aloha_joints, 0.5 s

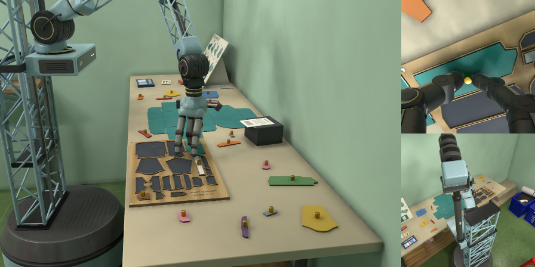R joints 15 55 -24 97 34 36 49, 648 -373 30, 0 0 -100, -30 -95 0, 10, tips 0 -18 175, 30 95 176, 0 15 178, -30 95 176. Torso joints 550. Base. Camera 649 -1738 582, 2 93 -36, 100 -2 0
[0.262, 0.956, -0.421, 1.688, 0.595, 0.629, 0.856, 0.06, 0.000, -0.018, 0.175, 0.030, 0.095, 0.176, 0.000, 0.015, 0.178, -0.030, 0.095, 0.176, 0.550, 0.000, 0.000, 0.000]

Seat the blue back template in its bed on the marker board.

[0.244, 0.930, -0.429, 1.705, 0.586, 0.638, 0.863, 0.19, 0.000, -0.028, 0.175, 0.030, 0.117, 0.164, 0.000, 0.025, 0.178, -0.030, 0.113, 0.166, 0.550, 0.000, 0.000, 0.000]
